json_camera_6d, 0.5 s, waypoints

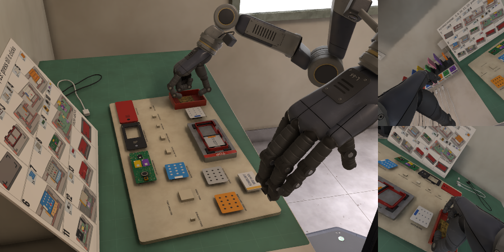R 3 -78 1061, 5 91 41, -96 15 -23, 30, tips 16 15 107, 16 78 108, 6 43 70, -10 41 61, -21 39 55. L 148 54 470, 0 84 55, 96 -15 23, 96, tips 15 12 123, 21 -106 124, 4 -106 125, -13 -107 122, -28 -104 102. Base. Camera 1350, 0 -84 -54
{"right": {"position": [0.003, -0.078, 1.061], "rotation": [0.268, 0.384, -0.884, -0.962, 0.154, -0.225], "gripper": 0.030, "thumb": [0.016, 0.015, 0.107], "index": [0.016, 0.078, 0.108], "middle": [0.006, 0.043, 0.070], "ring": [-0.010, 0.041, 0.061], "little": [-0.021, 0.039, 0.055]}, "left": {"position": [0.148, 0.054, 0.470], "rotation": [-0.273, -0.525, 0.806, 0.962, -0.149, 0.229], "gripper": 0.096, "thumb": [0.015, 0.012, 0.123], "index": [0.021, -0.106, 0.124], "middle": [0.004, -0.106, 0.125], "ring": [-0.013, -0.107, 0.122], "little": [-0.028, -0.104, 0.102]}, "base": [0.000, 0.000, 0.000]}

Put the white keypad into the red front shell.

{"right": {"position": [0.017, -0.041, 1.030], "rotation": [0.280, 0.526, -0.803, -0.960, 0.163, -0.228], "gripper": 0.030, "thumb": [0.016, 0.016, 0.106], "index": [0.016, 0.078, 0.108], "middle": [0.006, 0.044, 0.074], "ring": [-0.010, 0.041, 0.064], "little": [-0.021, 0.039, 0.059]}, "left": {"position": [0.148, 0.054, 0.470], "rotation": [-0.273, -0.526, 0.805, 0.962, -0.148, 0.229], "gripper": 0.096, "thumb": [0.015, 0.012, 0.123], "index": [0.021, -0.106, 0.124], "middle": [0.004, -0.106, 0.125], "ring": [-0.013, -0.107, 0.122], "little": [-0.028, -0.104, 0.102]}, "base": [0.000, 0.000, 0.000]}
